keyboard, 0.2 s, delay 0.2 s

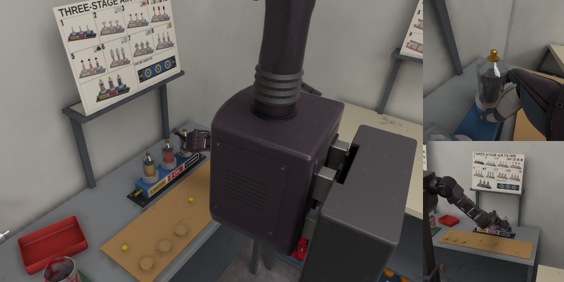R -87 778 1042, -50 81 31, 53 0 85, 51, tips 11 5 104, 20 69 105, 5 70 105, -8 36 47, -18 35 42. Base. Camera 852, 1 58 82, 100 -2 0

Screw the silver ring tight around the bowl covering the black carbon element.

> d1 e2 x15
